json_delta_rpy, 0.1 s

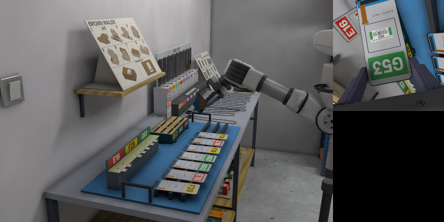R 612 -517 198, 77 -6 -64, -54 48 -69, 71. Camera 894 1137 632, -6 -96 -28, -100 6 -1

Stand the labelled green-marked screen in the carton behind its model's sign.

{"arm": {"position": {"x": 15.9, "y": -3.3, "z": 4.5}, "rotation": {"roll": 5.0, "pitch": -2.1, "yaw": -5.6}, "grip": 0.61}}
